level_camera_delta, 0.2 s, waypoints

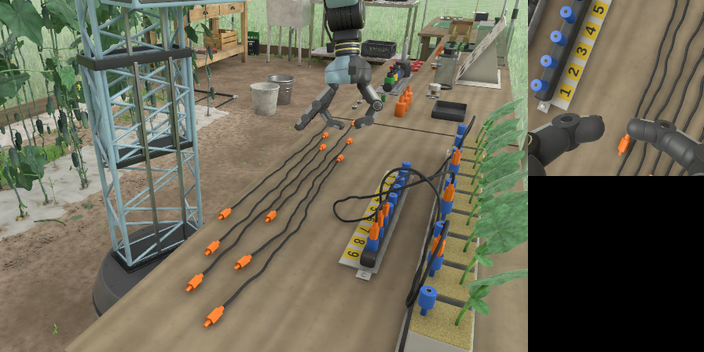R 218 372 1004, 6 94 -32, -99 10 11, 22, tips 0 -24 158, 30 125 157, 0 21 160, -30 123 158. Base. Camera 495, 0 45 89, 100 -1 0

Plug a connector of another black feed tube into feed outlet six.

R503501538520521503501t500500500i500500500m500500500r500502498 B500500500
